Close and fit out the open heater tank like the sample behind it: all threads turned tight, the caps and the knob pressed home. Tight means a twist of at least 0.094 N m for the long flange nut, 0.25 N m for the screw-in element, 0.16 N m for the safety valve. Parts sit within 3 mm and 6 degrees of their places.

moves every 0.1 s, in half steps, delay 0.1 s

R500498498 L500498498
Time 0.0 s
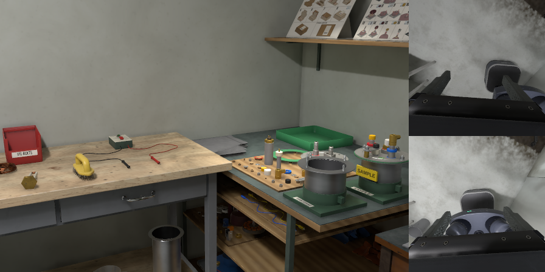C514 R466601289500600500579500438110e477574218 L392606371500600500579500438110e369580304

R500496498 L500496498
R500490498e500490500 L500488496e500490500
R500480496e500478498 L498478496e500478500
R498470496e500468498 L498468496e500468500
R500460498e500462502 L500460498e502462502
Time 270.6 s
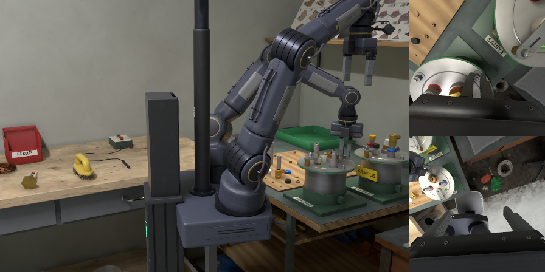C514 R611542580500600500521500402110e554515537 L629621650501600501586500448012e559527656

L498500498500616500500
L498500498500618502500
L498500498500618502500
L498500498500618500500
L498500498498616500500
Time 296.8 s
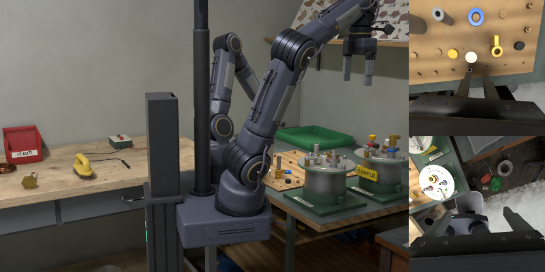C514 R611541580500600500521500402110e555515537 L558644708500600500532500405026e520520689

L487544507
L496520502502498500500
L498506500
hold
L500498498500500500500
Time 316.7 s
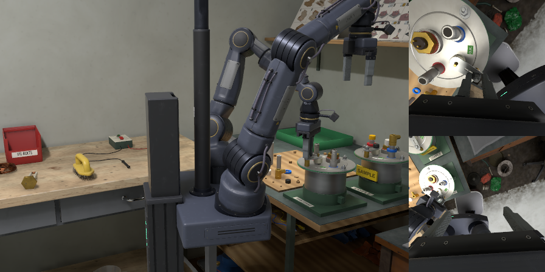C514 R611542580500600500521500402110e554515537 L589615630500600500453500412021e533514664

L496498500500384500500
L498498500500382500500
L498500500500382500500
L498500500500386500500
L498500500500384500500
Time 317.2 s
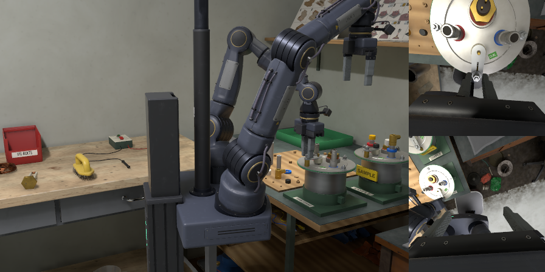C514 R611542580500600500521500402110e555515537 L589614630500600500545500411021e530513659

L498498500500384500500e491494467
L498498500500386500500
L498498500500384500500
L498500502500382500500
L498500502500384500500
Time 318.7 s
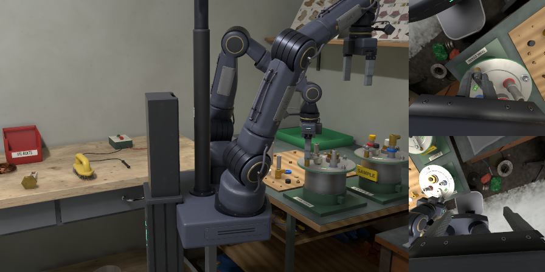C514 R611542580500600500521500402110e555515537 L589615630500600500522500597021e523513632

hold
hold
hold
L496498500500500500479
hold
hold
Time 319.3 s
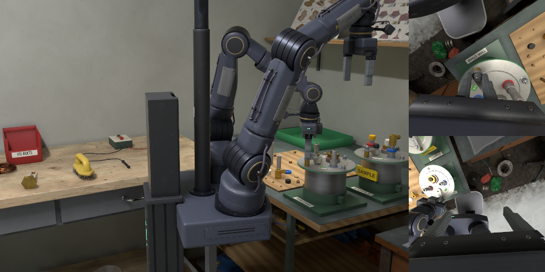C514 R611542580500600500521500402110e554515537 L589615630500600500519500598021e523513631

hold
hold
hold
L498498498500508500500e499504492
L498498498500546500500e500502496
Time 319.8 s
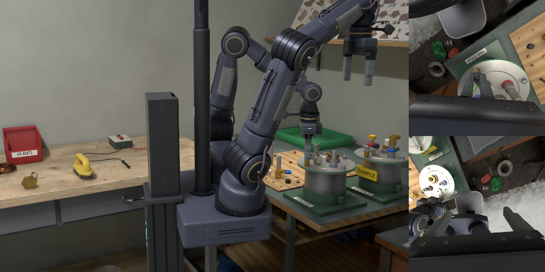C514 R611542580500600500521500402110e554515537 L589615630500600500519500598012e523513631

L498500498500588500500
L498500498500612500500
L498500498498616500500
L498500498498616500500
L498500498500616500500
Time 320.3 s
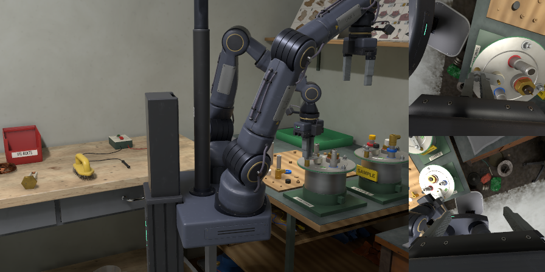C514 R611542580500600500521500402110e554515537 L589615630500600500579500561012e525512637

L498500498500616500500
L498500498498618500500
L498500498498618500500
L498500498500614500500
L498500498500616500500
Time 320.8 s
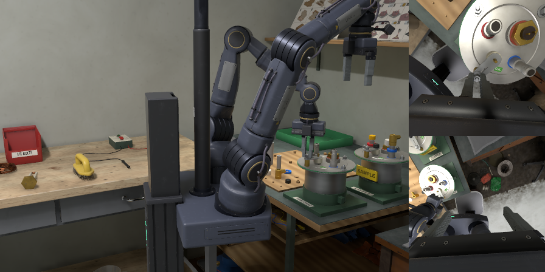C514 R611542580500600500521500402110e555515537 L589615630500600500588500453012e527511649

L498500498500618500500
L498500498500616500500
L498500498500614500500
L498500498500616500500e508504519
L498500498500614500500
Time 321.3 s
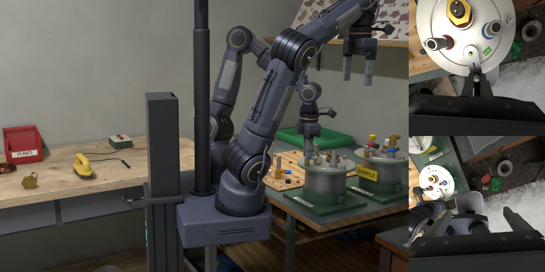C514 R611542580500600500521500402110e555515537 L589615630500600500503500400012e530512657

L498500498500616500500
L498500498500618500500
L498500498500618500500
L498500498500616500500
L498500498500614500500
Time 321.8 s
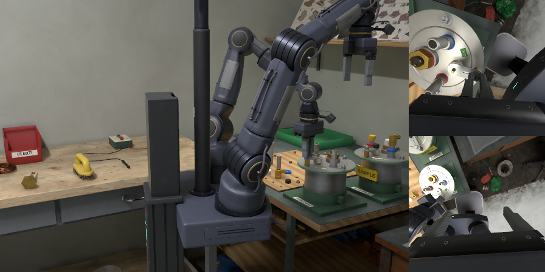C514 R611542580500600500521500402110e554515537 L589615630500600500415500447012e532513662

L498500498500616500500
L498500498500618500500
L498500498500618500500
L498500498500616500500
L498500498500614500500e507506513
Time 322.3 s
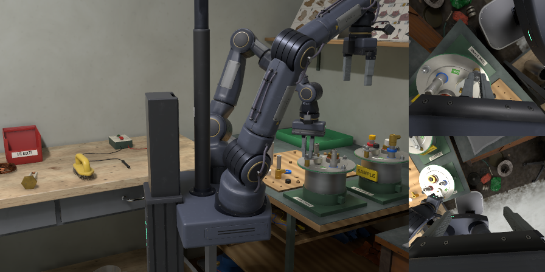C514 R611542580500600500521500402110e554515537 L589615630500600500412500547012e534515668

L498500498500614500500
L498500498500606500500
L498500498500570500500
L498500498500526500500
hold
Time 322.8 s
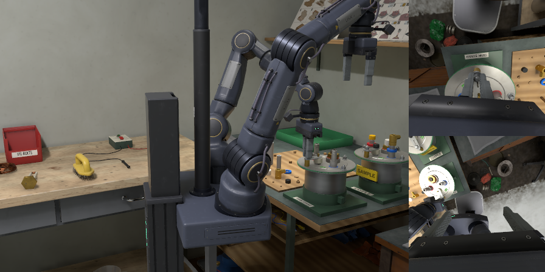C514 R611541580500600500521500402110e554515537 L589615630500600500474500597012e535517671

hold
L498500498500498500510
L498500498500498500509
hold
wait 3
L498498502500492500500
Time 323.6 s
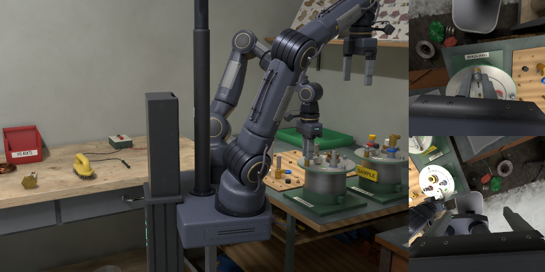C514 R611542580500600500521500402110e555515537 L589615630500600500475500597021e536517671

L498498502500452500500
L498498500500406500500
L498498500500384500500
L496500500500380500500
L498500500500380500500
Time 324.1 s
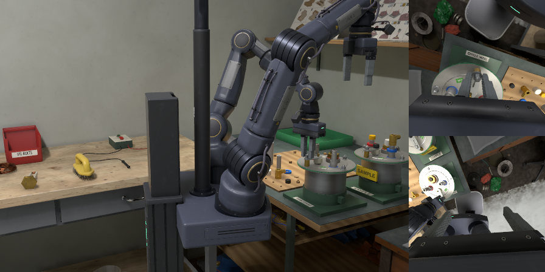C514 R611542580500600500521500402110e555515537 L589615630500600500427500569021e535516669

L498498500500382500500
L498498500500382500500
L498498500500378500500
L498500500500380500500
L498500500500380500500e490492471
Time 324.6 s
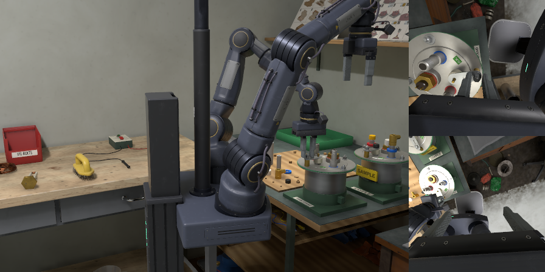C514 R611542580500600500521500402110e555515537 L589615630500600500405500467021e533514664

L496500500500382500500
L496498500500382500500
L498498500500378500500
L498498500500380500500
L498500500500378500500
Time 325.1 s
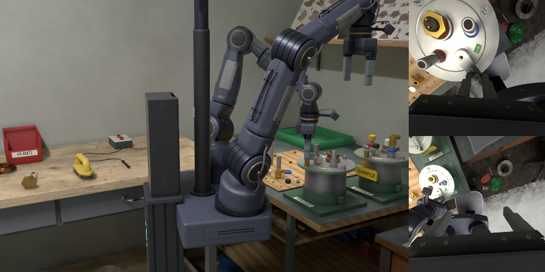C514 R611542580500600500521500402110e555515537 L589615630500600500484500401021e530513658

L498500500500380500500
L498498502500382500500
L498498500500382500500
L498500500500380500500
L498500500500378500500e490498457
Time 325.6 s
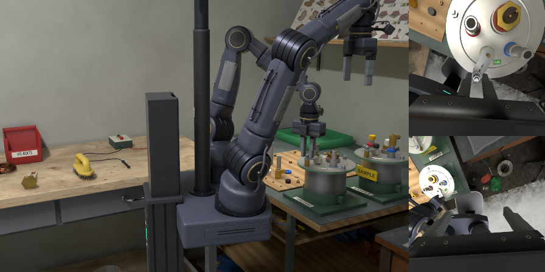C514 R611542580500600500521500402110e555515537 L589615630500600500574500432021e528512651

L498498500500380500500
L498498500500382500500
L498500502500380500500
L498500502500388500500
L498498500500428500500
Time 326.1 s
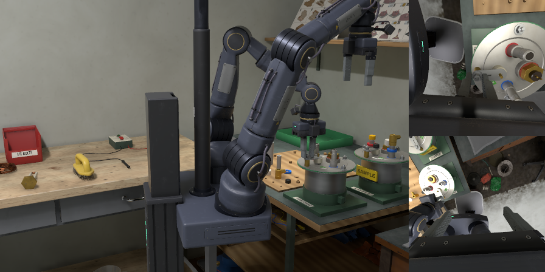C514 R611542580500600500521500402110e555515537 L589615630500600500590500544021e525512640

L498498500
hold
hold
L498498500500500498479
hold
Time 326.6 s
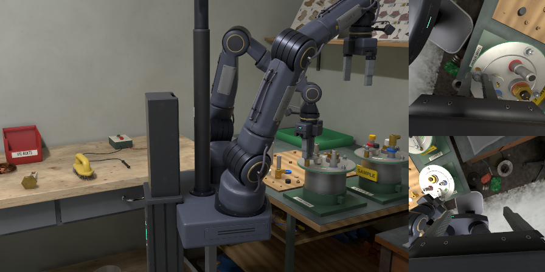C514 R611542580500600500521500402110e555515537 L589615630500600500571500570021e525512636

hold
L498500502
hold
hold
hold
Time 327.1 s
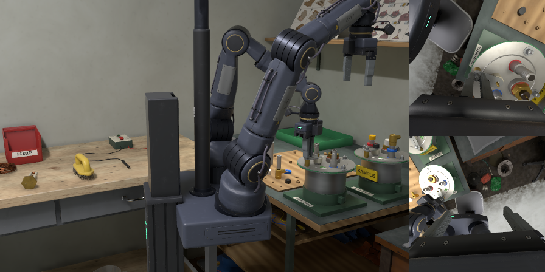C514 R611542580500600500521500402110e555515537 L589615630501600500571500570012e524512636

hold
L496500500500526500500
L496500500500574500500
L496500500502610500500
L496500500500620500500
L498500500500622500500
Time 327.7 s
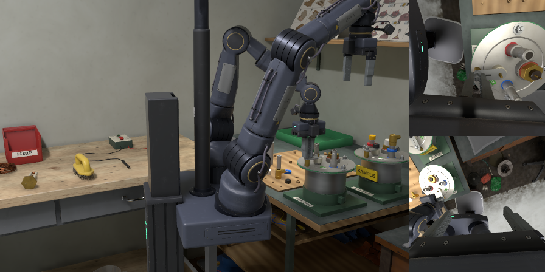C514 R611542580500600500521500402110e554515537 L589615630501600500598499522012e525511641

L498500500500620500500
L498500500500620500500
L498500500500622500500
L498500500500620500500
L500500500500622500500
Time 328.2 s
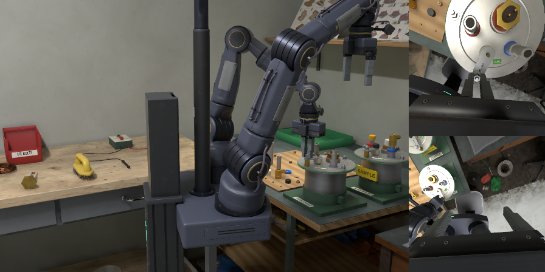C514 R611542580500600500521500402110e555515537 L589615630500600500564500423012e528512652

L500500500500620500500
L500500500500620500500
L500500498500620500500
L500500498500622500500e509504517
L500500498500622500500
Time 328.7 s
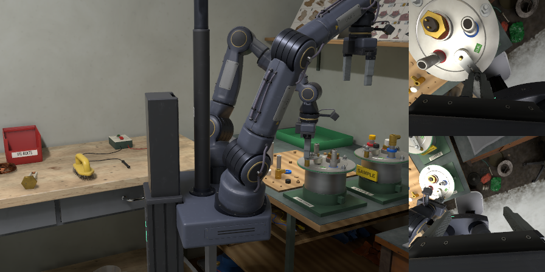C514 R611542580500600500521500402110e555515537 L589615630500600500462500408012e531513659

L500500498500622500500
L500500496500620500500
L498500496498620500500
L498500496498622500500
L498500496498620500500
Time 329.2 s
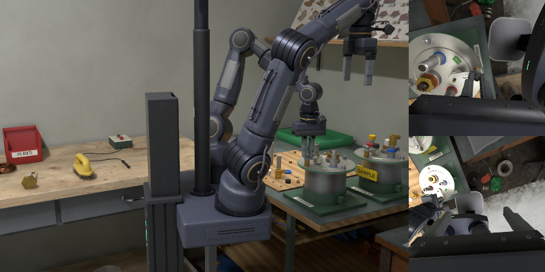C514 R611542580500600500521500402110e555515537 L589615630500600501400500493012e533514665

L498500496500620500500
L496500496500618500500
L496500496500620500500
L496500496500622500500
L496500498500596500500e507506511
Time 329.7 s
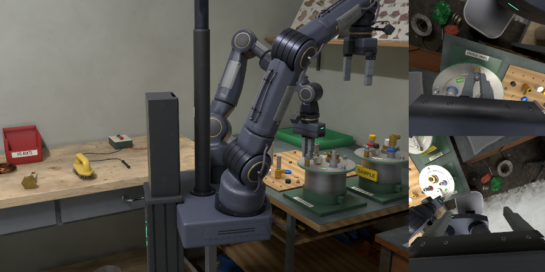C514 R611542580500600500521500402110e554515537 L589615630501600501448500585012e535516670

L496500498498548502500
hold
hold
L496500498500500500500
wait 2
L496500498500498500510
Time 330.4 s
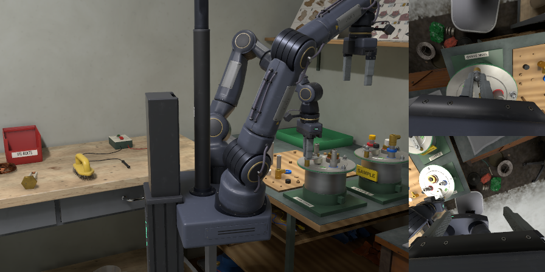C514 R611542580500600500521500402110e554515537 L589615630501600500478500598012e536517672

L496500498500498500509
hold
hold
hold
hold
L498498500500474500500
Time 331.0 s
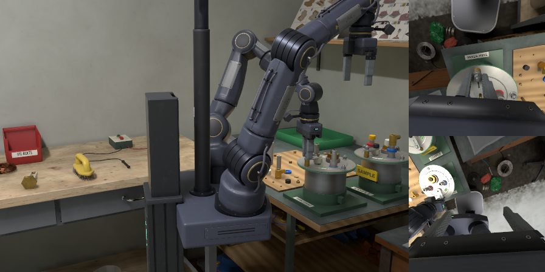C514 R611542580500600500521500402110e554515537 L589615630501600500478500597021e536517672

L498498500500428500500
L498498500500392500500
L498500500500382500500
L498500500500380500500
L498500502500380500500
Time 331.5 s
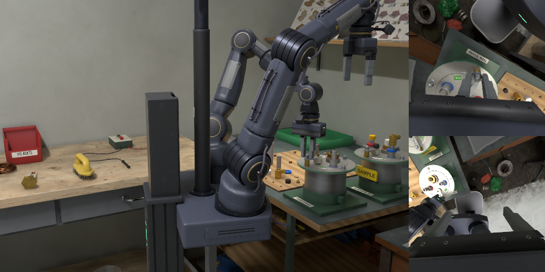C514 R611542580500600500521500402110e554515537 L589615630500600500423500563021e535516669

L498498500500382500500
L496498500500380500500
L498498500500380500500
L498500500500382500500e490492473
L498500500500378500500
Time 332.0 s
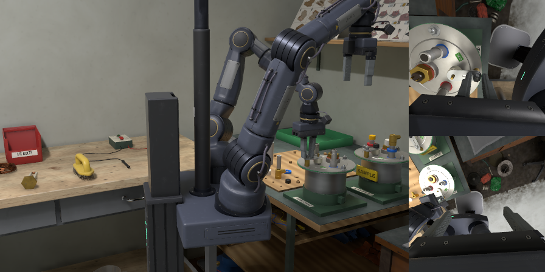C514 R611542580500600500521500402110e554515537 L589615630500600500413500451021e533514664

L496498500500378500500
L498498500500382500500
L498500500500380500500
L498500500500378500500
L498498500500378500500
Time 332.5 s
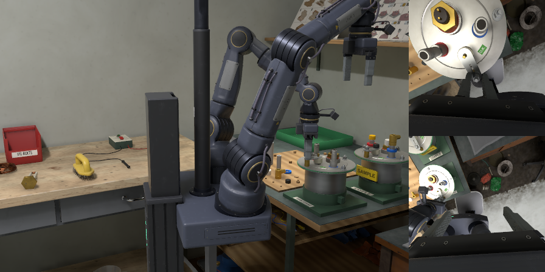C514 R611542580500600500521500402110e555515537 L589615630500600500503500400021e530513657

L498498500500380500500
L498500502500380500500
L498500502500380500500e489496463
L498498500500382500500
L498498500500380498500
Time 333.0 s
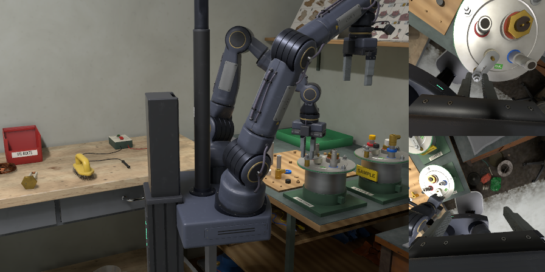C514 R611542580500600500521500402110e555515537 L589615630500600500590500457021e528512650

L498500500500380500500
L498500500500380500500
L498498500500378500500
L498498500500406500500
L498498502500452500500
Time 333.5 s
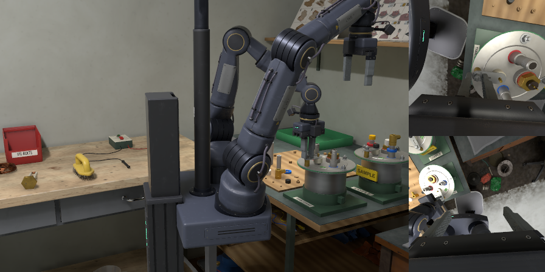C514 R611542580500600500521500402110e555515537 L589615630500600500586500551021e525512639

hold
hold
L496500500
L496500500500500500479
hold
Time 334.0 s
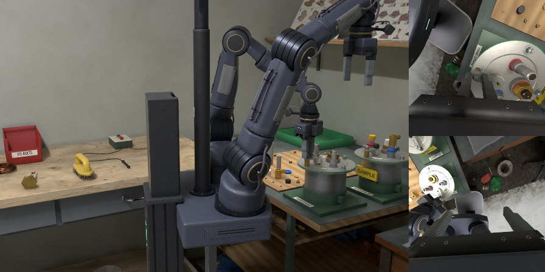C514 R611542580500600500521500402110e555515537 L589615630500600500573500568021e525512637

hold
hold
hold
hold
L498498500500526500500
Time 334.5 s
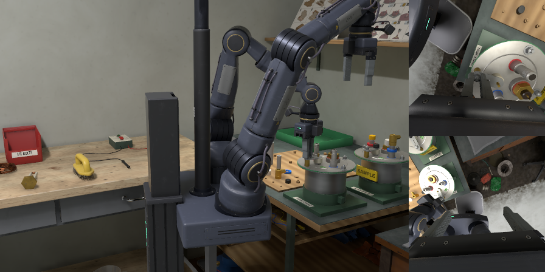C514 R611542580500600500521500402110e554515537 L589615630500600500573500568012e525512637

L498500500500574500500
L498500500500610500500
L498500500500624500500
L498500500500622500500
L498500500500624500500
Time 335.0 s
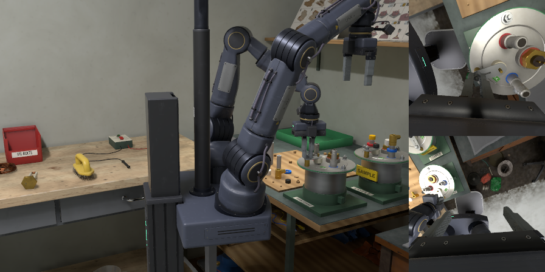C514 R611542580500600500521500402110e554515537 L589615630500600500600500495012e527511644

L498500500498622500500
L498500500498622500500
L498500500500622500500
L498500498500622500500
L498500498500626500500
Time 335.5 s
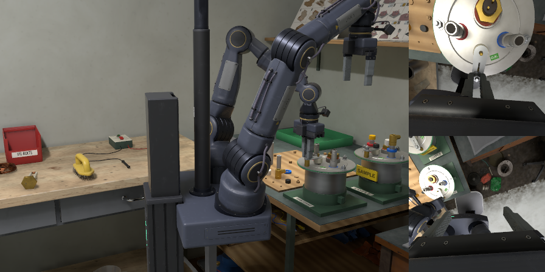C514 R611542580500600500521500402110e555515537 L589615630500600500540500408012e529512654

L498500498500624500500e508504519
L498500498500624500500
L498500498500624500500
L498500498500622500500
L498500498500622500500
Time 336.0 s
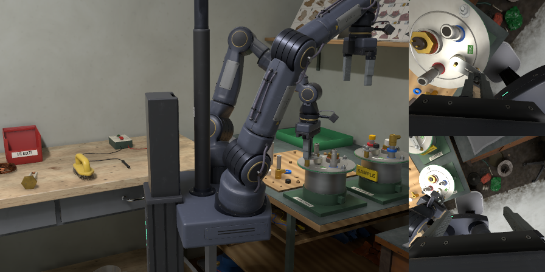C514 R611542580500600500521500402110e554515537 L589615630500600500434500425012e531513660

L498500498500622500500
L498500498500622500500
L498500498500624500500
L498500498500622500500
L498500498500606500500
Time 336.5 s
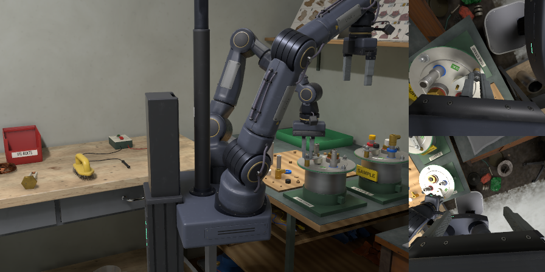C514 R611542580500600500521500402110e554515537 L589615630500600500403500525012e534515667

L498498498500580500500
L498498498500556500500
L498498498500550500500
L498498498500548500500
L498498498500548500500
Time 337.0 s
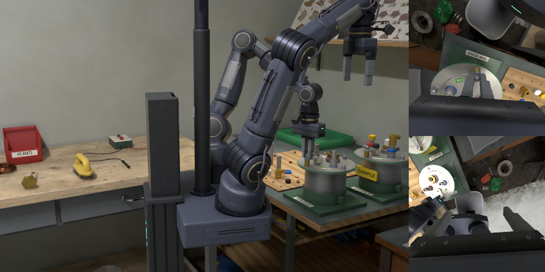C514 R611542580500600500521500402110e554515537 L589615630500600500438500578012e535516670

L498498498500536500500e502500500
L498498498500520500500
hold
hold
L498498498500500500535
hold
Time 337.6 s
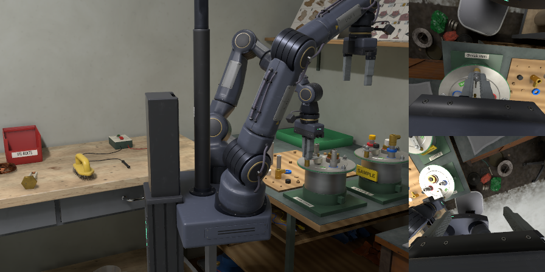C514 R611542580500600500521500402110e554515537 L589615630500600500456500590012e536517671

hold
hold
hold
hold
hold
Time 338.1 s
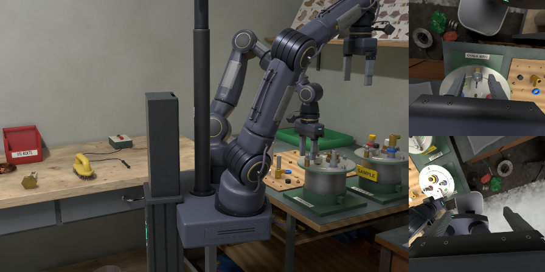C514 R611542580500600500521500402110e554515537 L589615630500600500456500590047e536517671

hold
L497480506500496500500
L499458514500488500500
L506438543498464502500
L514436571498438504500
L520450594496420504500
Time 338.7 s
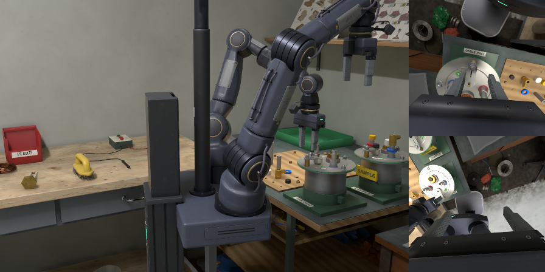C514 R611542580500600500521500402110e554515537 L590606636499600499440500580047e531515673

L523468604496412504500
L523484610496408502500
L523494608496408502500
L525502610496406502500
L525508608496406500500
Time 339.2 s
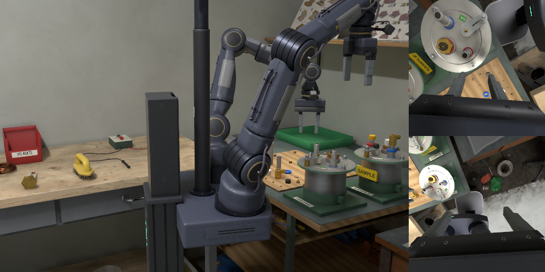C514 R611542580500600500521500402110e554515537 L597600664499600494401500511047e524515678

L527512609496406498500
L527516609494408497500
L527520609494408497500
L527522609496408496500
L527526611498406496500
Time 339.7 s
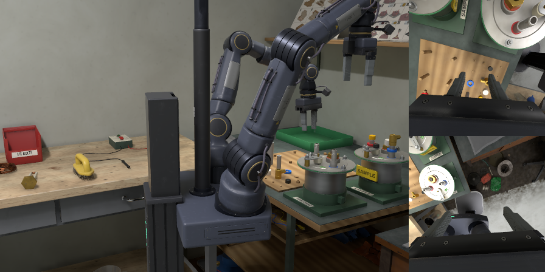C514 R611542580500600500521500402110e554515537 L604605693507599491427499432047e528518681

L527530611498406496500
L525532610499408494500
L525534610501408494500
L525538612503408494500e561536511
L527542611503408494500e567544512
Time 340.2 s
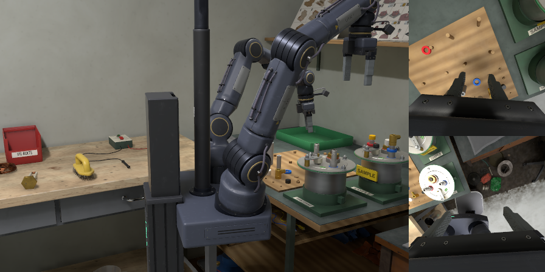C514 R611541580500600500521500402110e554515537 L612613723515599500504499400047e539524686

L525548612503406494500e571554516
L522552614504406494500
L521558610504408494500
L523566610504408494500
L519574604506414497500
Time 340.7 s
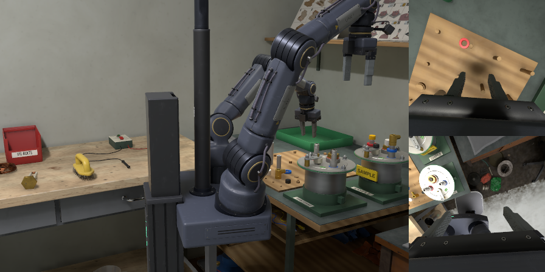C514 R611541580500600500521500402110e554515537 L618627753513598516578500437047e557539691

L516582594506422499500
L514590575504436498500
L510586553502454498500
L504568528502474498500
L501546510502488498500
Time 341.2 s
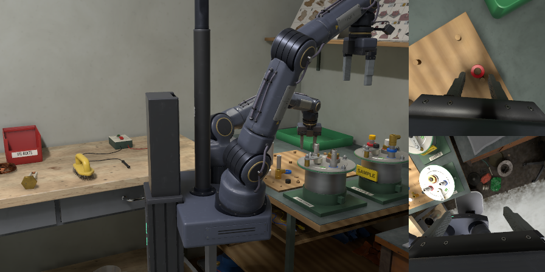C514 R611541580500600500521500402110e554515537 L622650774502597523600500491047e570572702

L500520500
hold
hold
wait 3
L499496494
hold
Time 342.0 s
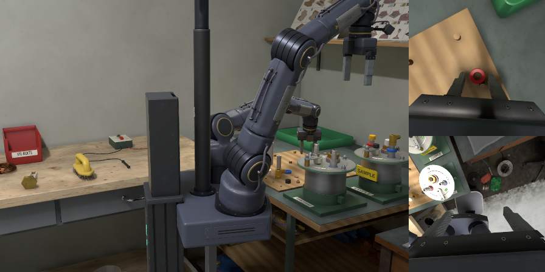C514 R611541580500600500521500402110e554515537 L622654774502597524600499493047e570578703

hold
hold
L500510498
L502524498
L500526498
